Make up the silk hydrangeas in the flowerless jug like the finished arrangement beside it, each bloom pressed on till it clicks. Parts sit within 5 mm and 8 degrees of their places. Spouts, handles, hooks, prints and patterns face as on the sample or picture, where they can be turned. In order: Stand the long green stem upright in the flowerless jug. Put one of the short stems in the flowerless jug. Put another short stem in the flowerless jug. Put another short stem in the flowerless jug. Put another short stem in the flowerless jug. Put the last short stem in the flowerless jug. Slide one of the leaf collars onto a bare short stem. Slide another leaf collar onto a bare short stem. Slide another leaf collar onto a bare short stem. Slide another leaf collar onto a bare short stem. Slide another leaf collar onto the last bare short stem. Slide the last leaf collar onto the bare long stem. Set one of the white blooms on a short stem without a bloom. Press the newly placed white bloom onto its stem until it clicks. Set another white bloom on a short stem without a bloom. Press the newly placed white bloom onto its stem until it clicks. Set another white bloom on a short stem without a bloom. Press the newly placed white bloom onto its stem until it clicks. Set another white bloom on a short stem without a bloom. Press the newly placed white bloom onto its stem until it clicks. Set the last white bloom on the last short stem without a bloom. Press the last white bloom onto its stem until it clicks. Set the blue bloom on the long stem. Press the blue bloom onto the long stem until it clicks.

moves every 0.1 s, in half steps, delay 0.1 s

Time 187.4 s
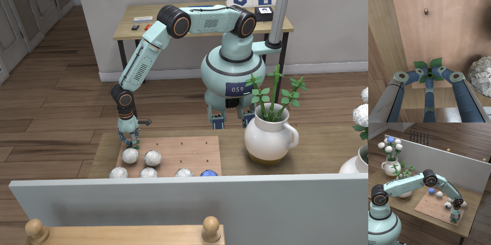C539 R428732501500600500444500417013t500486648i512507648m487507647e482611535

Rt500515491i481489487m518490488
Rt500512494i484491491m514492492
hold
Ri485491491m513493492
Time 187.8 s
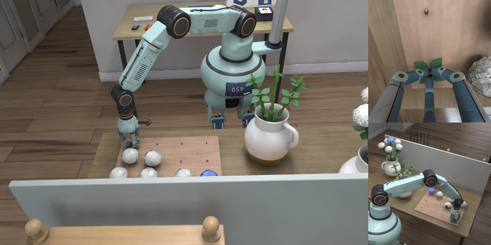C539 R428732501500600500444500417010t500488646i511507647m488506646e482611535

hold
hold
R500494500
R500488500
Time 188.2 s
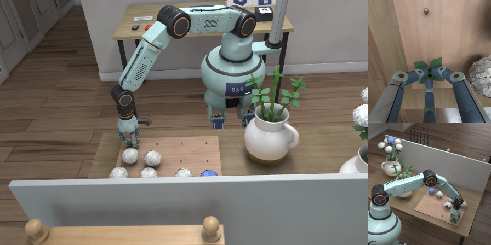C539 R428732501500600500444500417010t500488646i511506647m488506646e482611535

R500478500
R500472500
R500468500
R500468500
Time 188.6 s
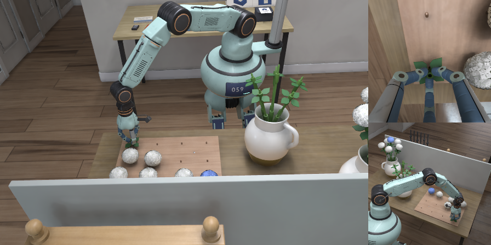C539 R428726501500600500444500417010t500488646i511506647m488506646e483607536

R500476500
R500484500
R500492500
Ri485490491m514494493
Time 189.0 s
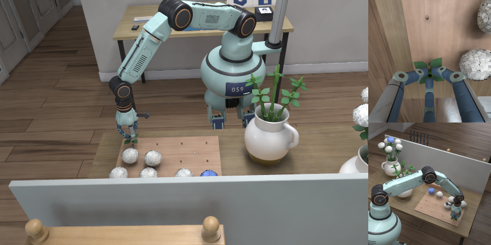C539 R428722501500600500444500417010t500488646i511506647m488506646e484604537

hold
hold
R510492497500498500500
R523482495500494500500
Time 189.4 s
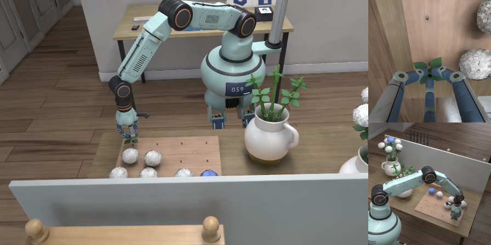C539 R428722501500600500445500417010t500488646i512506647m489507646e484603537

R543466491500490500500
R562452489502484500500
R574440486502480500500
R580434485500478498500i483491489m514492491
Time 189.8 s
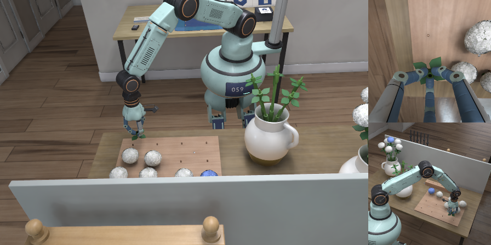C539 R441712499499600500454500411010t500488646i512506647m489507646e493591536

R584432483500476498500t500513493i481490488m516491490
R584434483502478498500t500515492i479489486m518490488
R584432483502478498500m519490488
R584432483500476498500i479488486
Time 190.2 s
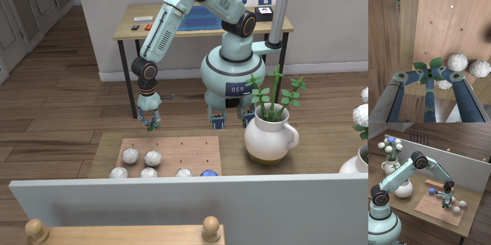C539 R459697495500600501470500405010t500488646i511506647m489507646e507576537

R584432483500476498500
R582434483502478498500
R582434483502478498500
R582434483500478498500
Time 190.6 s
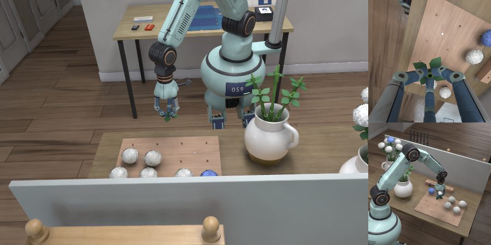C539 R477683492500600501487501401009t500488646i511506647m489507646e521564541

R582432483500478498500
R584432485502478498500
R584434483502476498500
R585434481500476496500i478489486
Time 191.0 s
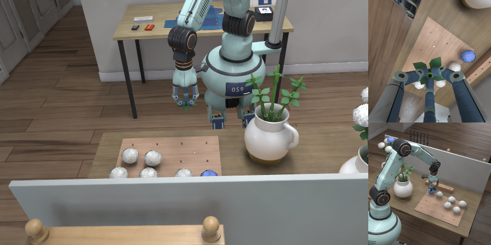C539 R496668489500600502505502400009t500488646i511506647m489507646e534556548

R582434483500478496500
R582434485500478498500
R584432483500476498500
R584432483500478498500
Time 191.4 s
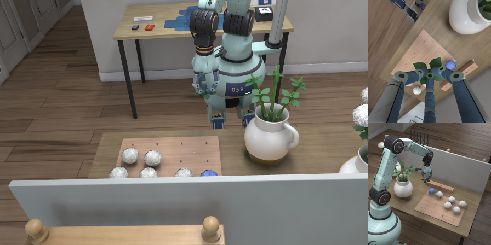C539 R514653486500600502522501403009t500488646i511506647m489507646e544551556

R582434483500478498500
R585434481500478498500
R585436481502478498500
R586438484502478498500
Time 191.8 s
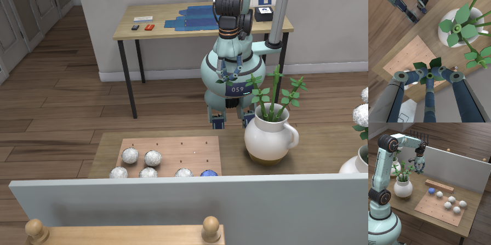C539 R533639482500600502538502407009t500488646i511506647m489507646e550548561

R591442482500476498500
R593450482500476498500
R595456481500478496500
R595462481500478496500
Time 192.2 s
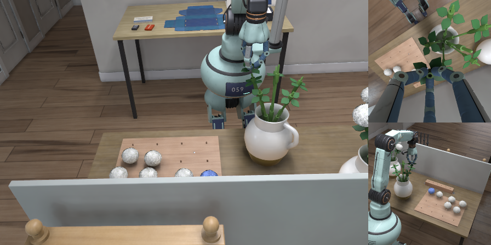C539 R553627479501600503554502416009t500488646i511506647m489507646e553548562

R591466482500480498500t501515492i478489485m518489488
R580474485500482498500
R553492490500488498500
R525512495500494498500t501513493i481491488m516491490
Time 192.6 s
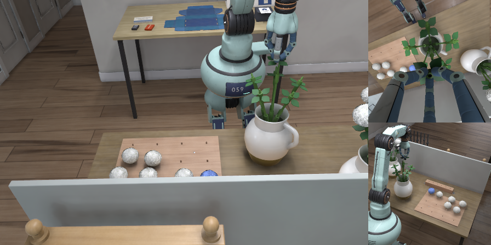C539 R570622476501600503564502423009t500488646i511506646m488506646e557549559

R508512497t501511495i483492490m514492492
Rt501510495i484492491m513493493
Rt501510495
Rt501511495
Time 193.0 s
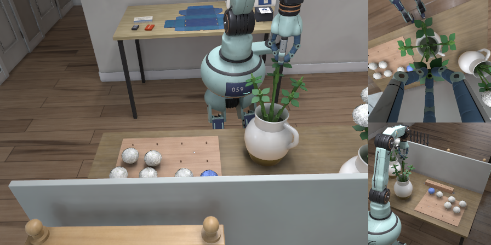C539 R571623475502600503565501424010t500488646i511506647m488507646e557549558

hold
R500502502
R500504504
R499504508
R501504510500502500500
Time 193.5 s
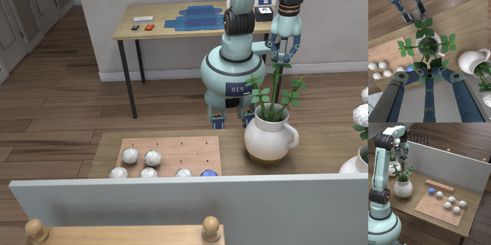C539 R571624476502600503565501424010t500488647i511506647m488507646e557549559

R501506508
R501506508
R499506510
R499504510498502500500
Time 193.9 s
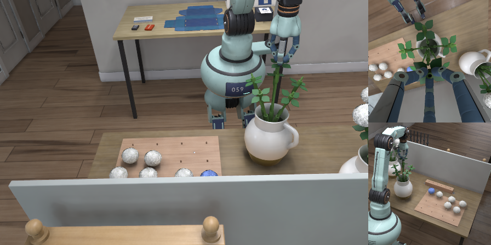C539 R571625478502600503564501423010t500488647i511506647m488507646e557548561

R501504510
R501506510
R501506506
R500508504
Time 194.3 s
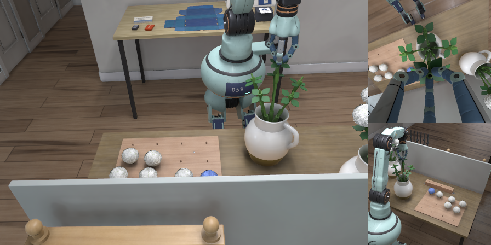C539 R571626480502600502564501423010t500488647i511506647m488507646e557548563

R500510504
R500510502t501510494m514494492
R500510500
R500510500
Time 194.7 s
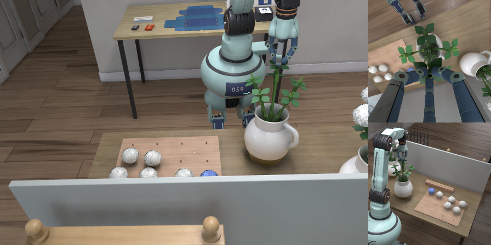C539 R571628480502600502564501423010t500488646i511506647m488507646e557548563

R500510500
R500512500
R500512500
R500510500
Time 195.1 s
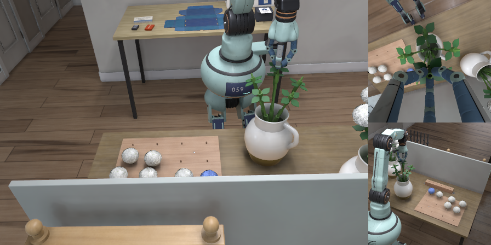C539 R571631481502600502564501423010t500488646i511506647m488507646e557548562

R500510500
R500510500
R500510500
R500512500t501510495i484491490m514493492
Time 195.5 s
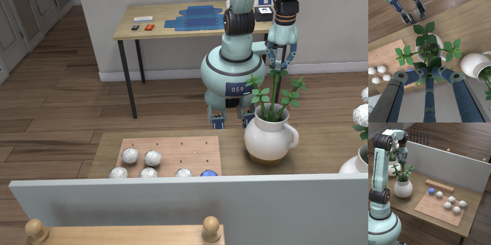C539 R571633480502600502564501423010t500488646i511506647m488507646e557548562

R500512500
R500510500
R500510500
R500510500
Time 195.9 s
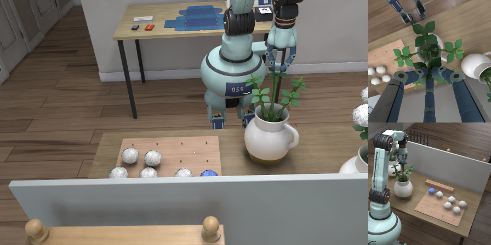C539 R571635480502600502564501423010t500488646i511506647m488507646e557548561

R500508500
R500500500t501512494i481490488m516492490
Rt501512494
Rt501512494
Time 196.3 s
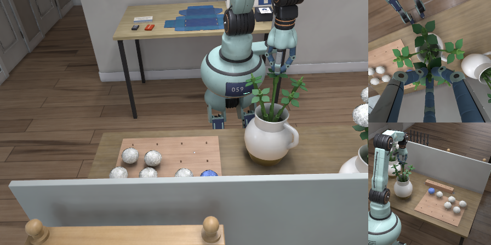C539 R571636480502600502564500423010t500488646i511506646m489507646e557548561

Rt501512494m516491490
Rt501512494
hold
Rt501508496i487494493m511494494
R500498500t500502499i497498499m503499499
Rt500498500i501501500m499501500
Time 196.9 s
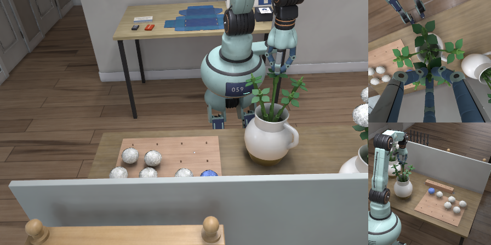C539 R571636480502600502564501423011t500487646i511506647m488507646e557548561

Rt500496500i503502500m497502500
Rt500494500i506504500m494503500
Rt500491500i509506499m491505500
Rt500493500i507504500m494503500
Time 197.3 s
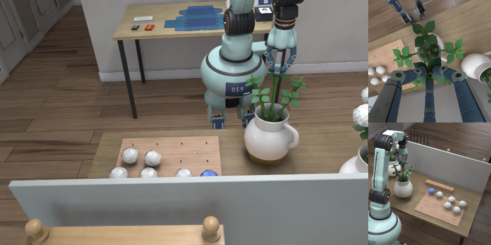C539 R571636480502600502564501423023t500481646i517509647m483510646e557548561

Ri504502500
R500498500
hold
R500498500
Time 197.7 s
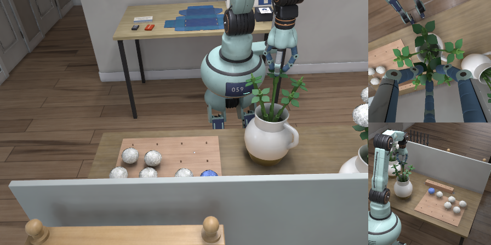C539 R571635480502600502564501423031t500477646i521512647m480511646e557548561

hold
hold
R500488500
R498472500
R496456500500502500500
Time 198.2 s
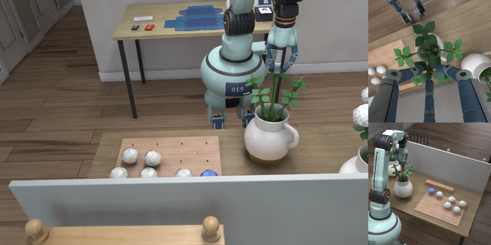C539 R571632480502600502564500423031t500477646i521512647m480511646e557548562

R490450497t500498500i502501500m498502500
R463468490500506500500
R433496484500510502500t500495500i504503500m496503500
R417518483500512502500i503502500
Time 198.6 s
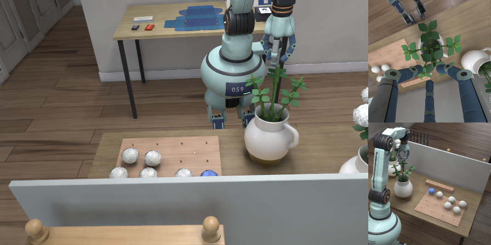C539 R563626479502600502560501420036t500474646i522513647m478513646e555548562

R414528480500514500500t500495500i504503500m495502500
R417536483500514500500i503502500
R421540483500514502500t500495500i505503500m495502500
R425548483500514504500
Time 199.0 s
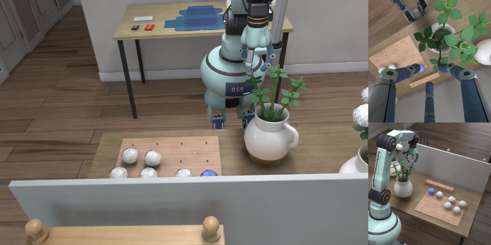C539 R545633474502600502551501414046t500469646i527515647m473515646e551550557

R431554484500514502500t500495500i505503500m496503500
R441560487500512502500
R447568490498512502500t500495500i504502500m496503500
R453574491498514502500
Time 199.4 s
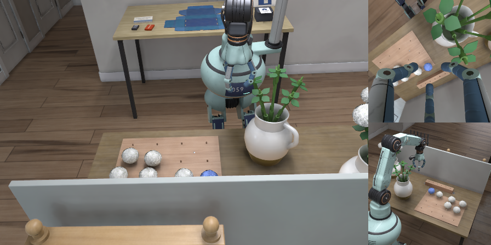C539 R531646471501600502543501410056t500464646i531518647m469518646e547553550

R459580491500514502500t500495500i504502500m495503500
R461586492500514502500
R463586492498514502500t500495500i505503500m495503500
R465584492498512502500
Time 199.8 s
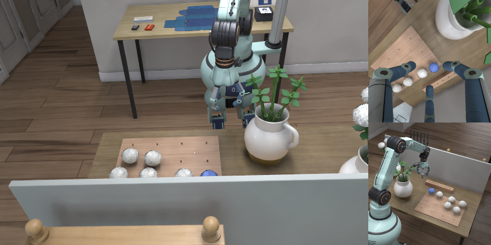C539 R523665469501600501533501405066t500459646i535520647m464521646e543559541

R465586492498512500500t500495500i505503500m496502500
R463588492498514500500m497502500
R463588492498514502500t500495500i505503500m495503500
R465584492500514502500
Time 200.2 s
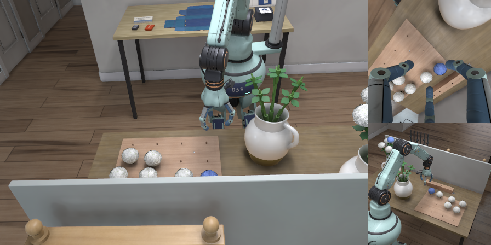C539 R515684467501600501523500403076t500454646i540523647m460523646e537567531

R465584492500514502500t500495500i504503500m495503500
R467584492498512502500i503502500
R468574494498510500500t500497500i503502500
R476554495498508500500i502501500
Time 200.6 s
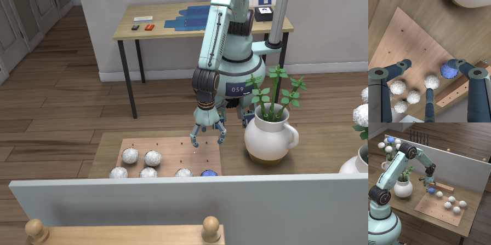C539 R507701466500600500514500401086t500449646i544526647m456526646e531578522

R486534496498506500500
R494514499
hold
hold
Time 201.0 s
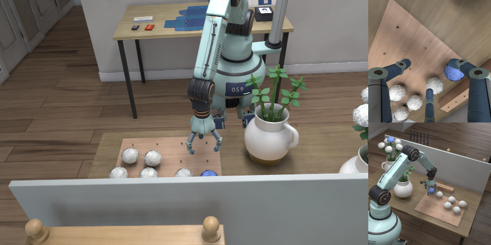C539 R505706465500600500511500401087t500448646i545526647m455526646e529581521

hold
hold
B504496500
B510488500
B517480500
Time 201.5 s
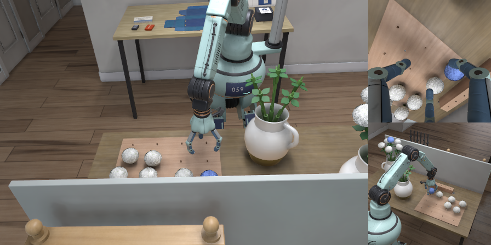C539 R505706464500600499511499401087t500448646i545526647m455526646e527581519

R496504496502500500500 B522473500
B525470500
B526469500
B524472500
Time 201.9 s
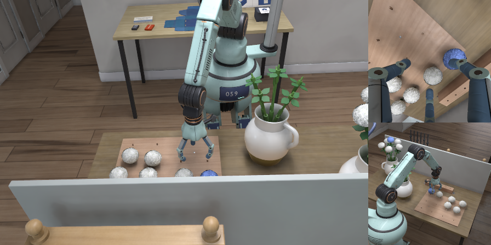C539 R494706453500600500511500401087t500448646i545526647m455526646e517581507

B520476500
B515483500
R502498502 B508490500
hold
